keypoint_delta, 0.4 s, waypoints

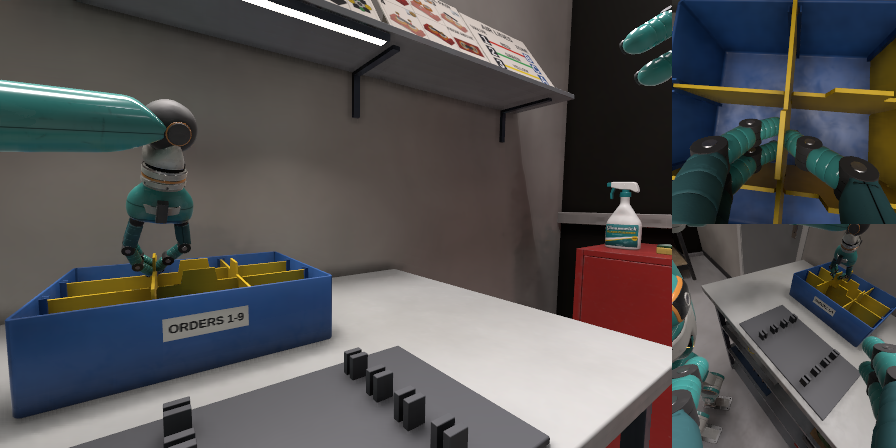R 193 -82 127, -82 52 25, 16 -20 97, 126, tips 0 -75 146, 12 74 147, -12 74 147. L -307 104 508, -31 90 31, 84 10 53, 0, tips 0 7 144, 12 -8 146, -12 -8 146. Base. Camera 236, 0 7 100, 100 0 0

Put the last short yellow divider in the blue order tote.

R500500500 L500522500503499504496499499t500486493i500512494m500513494 B500500500
